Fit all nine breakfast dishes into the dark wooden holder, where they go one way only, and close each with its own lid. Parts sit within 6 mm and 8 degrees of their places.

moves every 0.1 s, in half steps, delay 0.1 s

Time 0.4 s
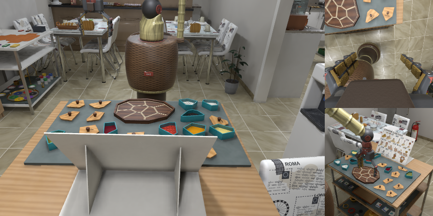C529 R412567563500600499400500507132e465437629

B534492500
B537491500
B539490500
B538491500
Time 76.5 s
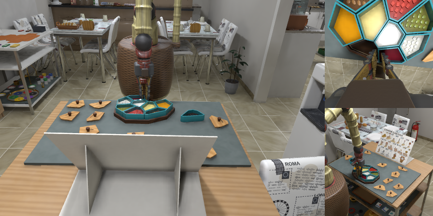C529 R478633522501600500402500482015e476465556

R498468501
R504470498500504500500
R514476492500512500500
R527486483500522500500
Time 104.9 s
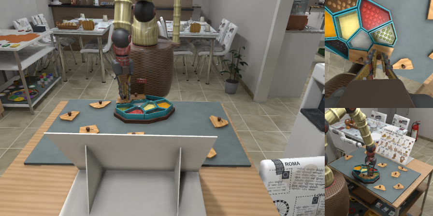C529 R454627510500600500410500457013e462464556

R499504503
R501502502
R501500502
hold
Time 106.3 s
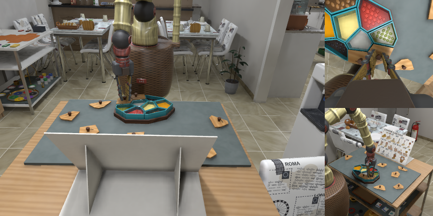C529 R454628510500600500410500457023e461465556

R499466503
R496466500
R489474496
R476484491
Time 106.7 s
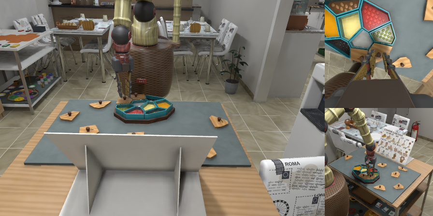C529 R454623510500600500410500457023e462461559

R458492486500498500500
R440498479
R424498473500498500500
R410498466500496500500
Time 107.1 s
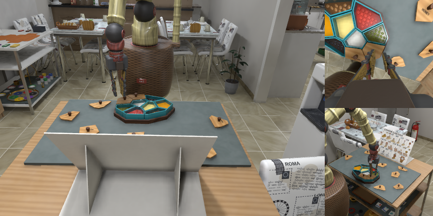C529 R446621507500600500410500457023e458462559

R401496461
R397500461498496501500
R394504460499496503500
R395510462499496503500
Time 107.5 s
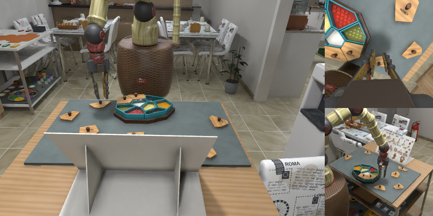C529 R426621499501600500411501454023e447466555

R397516461499496503500
R407524463499496503500
R420528468
R436528476499498503500
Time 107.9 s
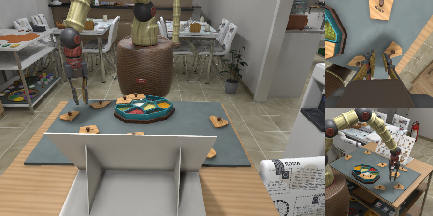C529 R404625490501600500412501452023e435475549

R455524483
R474518490
R487510495
R497504499
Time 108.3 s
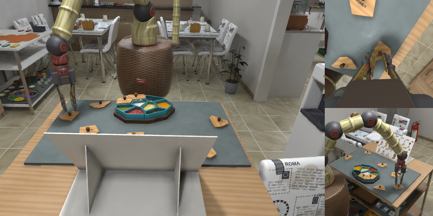C529 R393631486500600500413500451023e428483545

hold
hold
R503496501500498500500
hold
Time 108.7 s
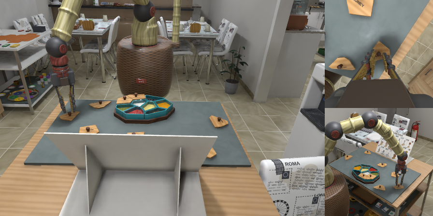C529 R392632485500600500413499451023e428483545

hold
R501502502
R503508501
R503518501
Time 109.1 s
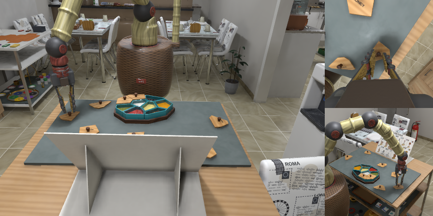C529 R392632485500600500413500450023e428484545

R503524501498500501476
R503522501
R501512502
R501502502
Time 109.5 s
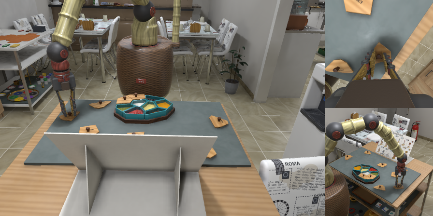C529 R392638485500600500413500450023e427487543

hold
hold
hold
R503490501
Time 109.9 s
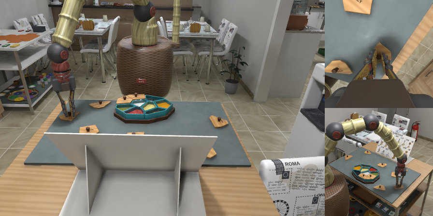C529 R392638485500600499413499450014e427488543

R505478502500502500500
R514458502500504500500
R526442504500506500500
R543438507500510500500
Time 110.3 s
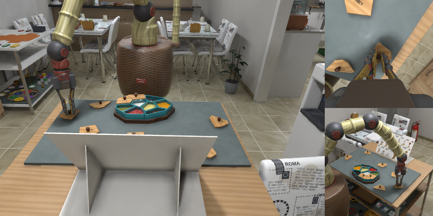C529 R393634485500600499413499451013e428484544

R559442509500516500500
R579460510502520499500
R594476513502524499500
R603490515502528499500
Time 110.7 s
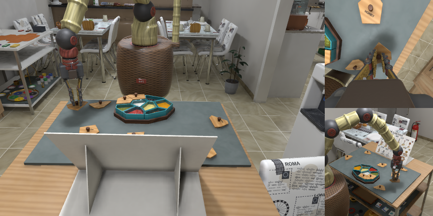C529 R402624486499600499409499459013e436474548

R608492515499528498500
R609496517499528498500
R608496515499528498500
R605496514499528498500
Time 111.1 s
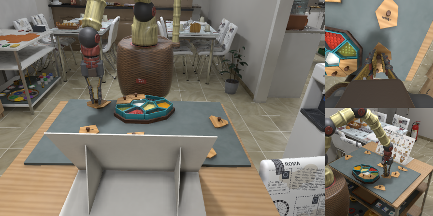C529 R427622489499600499402499481013e448469550

R598496513499526498500
R583498513501522497500
R566498510501518497500
R546498505499514498500
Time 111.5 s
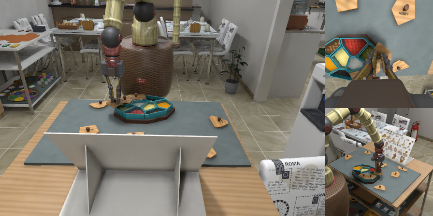C529 R446622492499600499400499498013e459467551

R531502506499510498500
R515506504
R505510502
R501510502
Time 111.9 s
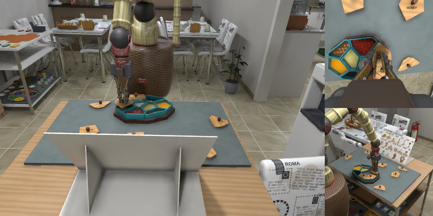C529 R455623493500600499400500507013e463467551

R499506503
hold
R499498503
hold
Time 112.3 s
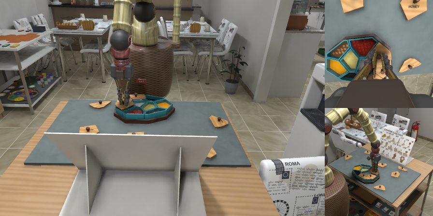C529 R456625493500600499400500507013e463468550

hold
R499498503
R500500504500502500500
R500504504
R499506503
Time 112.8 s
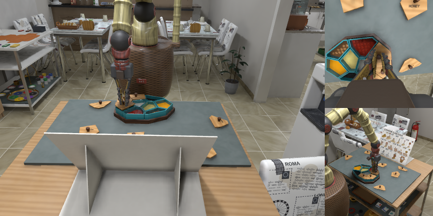C529 R456626493500600499400500507013e463468550

R499506503
R499506503
R499506503
hold
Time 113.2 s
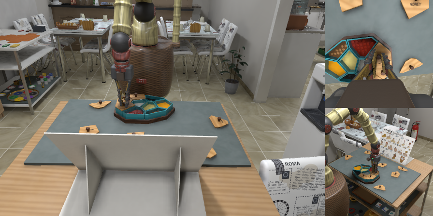C529 R456627493500600499400500508013e463469549

hold
R498500501500500500511
hold
Re501498482
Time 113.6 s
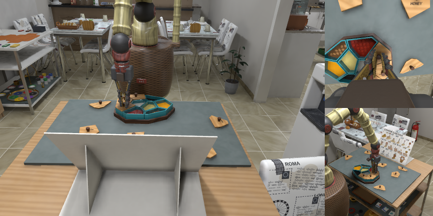C529 R456628493500600499400500508013e463470548

hold
hold
R499500503
hold
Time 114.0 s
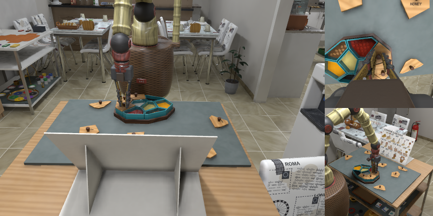C529 R456628493500600499400500508019e463469547

hold
R501500502
R501492502
R499484503
R499472503
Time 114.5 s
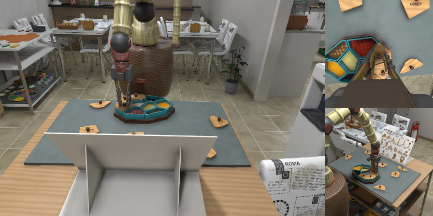C529 R456627493500600499400500508024e463469548

R499464503
R496468495
R492478486
R484488470500502500500
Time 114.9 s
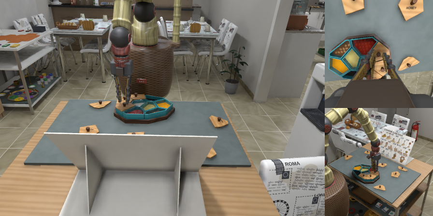C529 R455622493500600499400500508024e463465551

R477494453500504500500
R467498436500504500500
R458498422500506500500
R452496410500506500500
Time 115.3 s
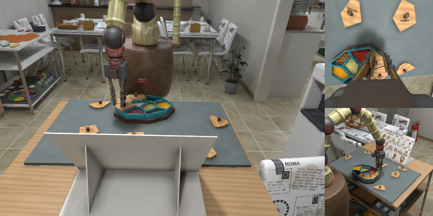C529 R450621481500600500401500510024e461468547

R450498404500508500500
R450498400498508501500
R450498400498508501500
R450500400498506501500
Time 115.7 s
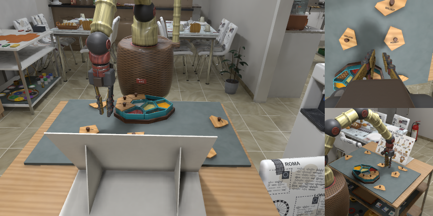C529 R440621460500600501401500516024e456478536

R448506400498506501500
R452514403498508501500
R454520409498508501500
R463526422
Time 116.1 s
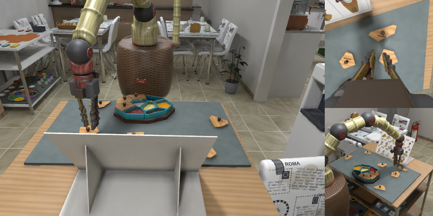C529 R429623439500600501402500521024e450493525

R470528439496504502500
R478526457
R486520474
R494514487497502499500
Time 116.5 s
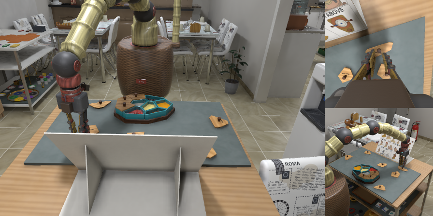C529 R423630426500600501403500523024e447510518

R498508496
hold
hold
hold
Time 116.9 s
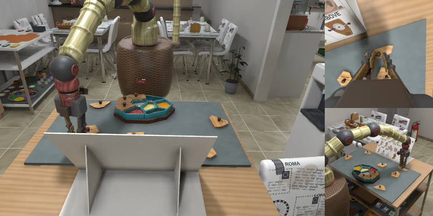C529 R423632425501600500403501524024e446514516

hold
hold
hold
R502496504
R503496503
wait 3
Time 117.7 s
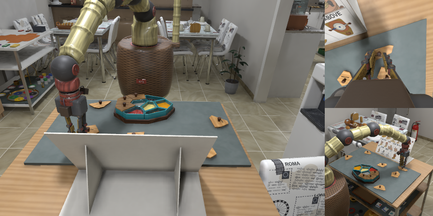C529 R423632425501600500403501524024e446514516

R502500504
R501508502
R501518502
R499524503501498502476
R499520503
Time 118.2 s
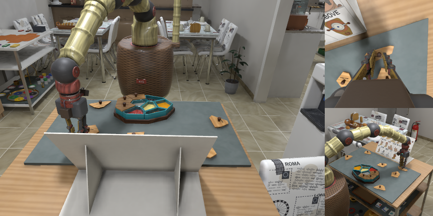C529 R423634425501600500403501524024e446516516

R502512504498500501500
R501502502
hold
hold
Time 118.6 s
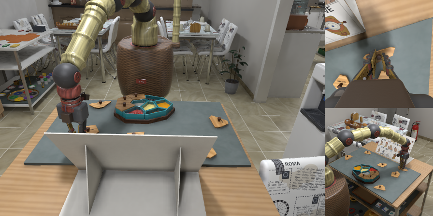C529 R423638425500600500403500524014e446518515

hold
R502488504
R504478505
R509458509500498500500
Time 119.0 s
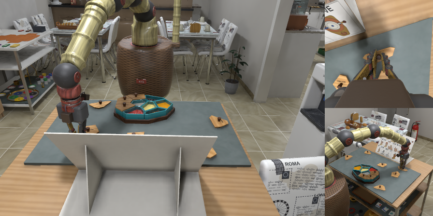C529 R423638425500600500403500524013e446518515

R519444518
R530436528500494500500
R544440539500492500500
R556458551502490499500
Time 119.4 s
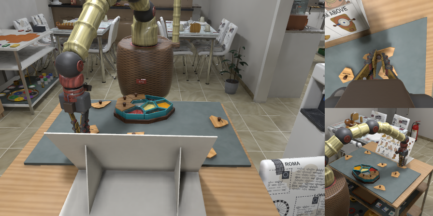C529 R425629427500600499403500522013e448507519

R568474559502488499500
R575490565502488499500
R577494568502488499500
R579496572502486499500
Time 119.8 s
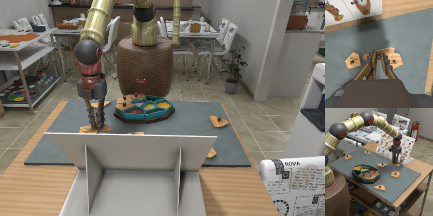C529 R440622439500600499401500514013e455492525

R579494572502486499500
R578494570500486500500
R577496568502486499500
R577498568502486499500
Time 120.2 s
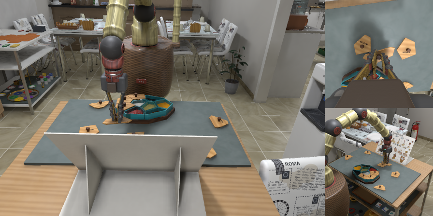C529 R457622454499600499400499504013e464481532

R576496571502486499500
R576496571500486500500
R575496569499488498500
R572496566501488497500
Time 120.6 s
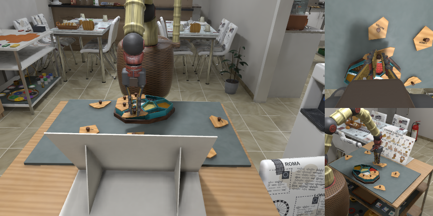C529 R473622468499600499400499493013e473474539

R567496562502488499500
R558496555502488499500
R547498545501492497500
R532498532501494497500
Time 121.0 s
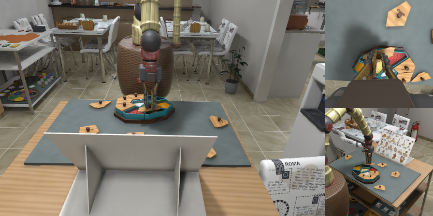C529 R487622480499600499401499486013e481469546

R521502521
R509504511500498500500
R502508505
R499508503
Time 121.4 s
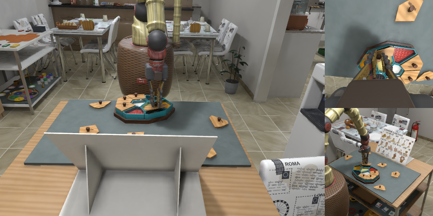C529 R493623486500600499402499482013e484469547

R499506503
Re501506482
R499498503
hold
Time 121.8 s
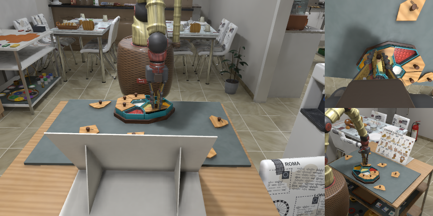C529 R494625486500600499402499482013e484470546

hold
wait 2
R496496502
R494496501
hold
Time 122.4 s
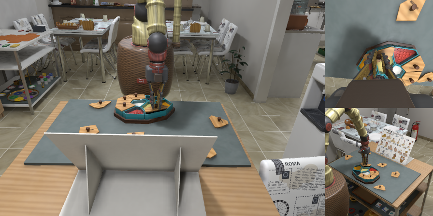C529 R493625486500600499402499482013e484470546

hold
hold
R499500503500498500500
R499502503
R499504503500498500500
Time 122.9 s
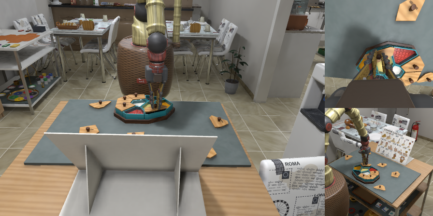C529 R493625486500600499402499481013e484470546

R499504503
R499506503
R498506501499500498500
R498504501
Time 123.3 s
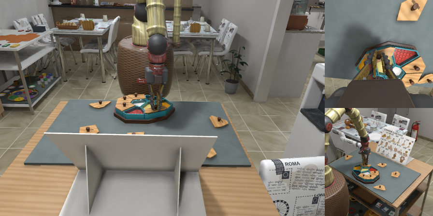C529 R493627486499600499402499480013e484471545

R497502503
hold
hold
R499498503
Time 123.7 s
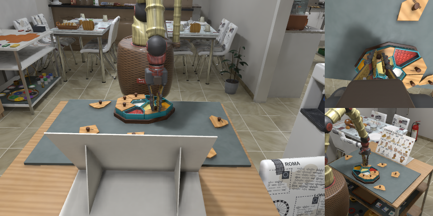C529 R493628486500600499402500480013e484472544

hold
R499498503500500500511
hold
hold
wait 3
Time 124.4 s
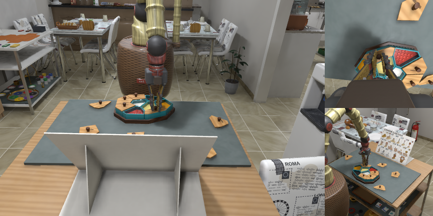C529 R493628486500600499402500480015e484472544

hold
hold
hold
R498492501
R498482501
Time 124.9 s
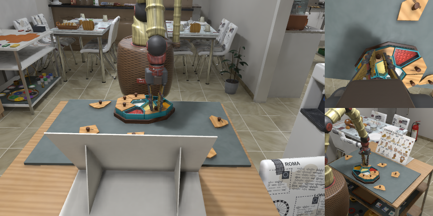C529 R493628486500600499402500480023e484471544

R498470501
R498464501
R496468495500498500500
R490476487
